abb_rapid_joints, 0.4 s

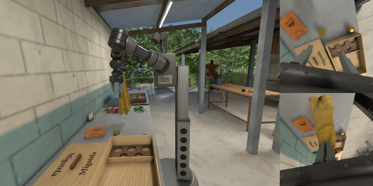R joints 116 35 -102 105 -59 35 70, 500 -125 511, -10 47 -88, -98 -21 0, 4. L joints 125 44 -118 130 -72 17 55, 422 295 427, 1 -1 -100, -90 45 -1, 75. Torso joints 927. Base. Camera 69 1284 602, 17 -97 -19, -99 -16 -5
T_ROB_R: MoveAbsJ [116.3,35.0,-101.8,104.6,-59.0,35.2,69.6], vmax, fine, tool0;
T_ROB_R: g_MoveTo 3.8;
T_ROB_L: MoveAbsJ [125.1,44.5,-118.1,129.6,-72.0,17.0,55.4], vmax, fine, tool0;
T_ROB_L: g_MoveTo 75.1;
Set_torso [926.9];
Set_base [0.0,0.0,0.0];

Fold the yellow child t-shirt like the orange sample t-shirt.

T_ROB_R: MoveAbsJ [113.5,40.8,-91.9,105.5,-51.9,38.0,79.5], vmax, fine, tool0;
T_ROB_R: g_MoveTo 0.0;
T_ROB_L: MoveAbsJ [125.1,44.5,-118.1,129.5,-72.0,17.0,55.3], vmax, fine, tool0;
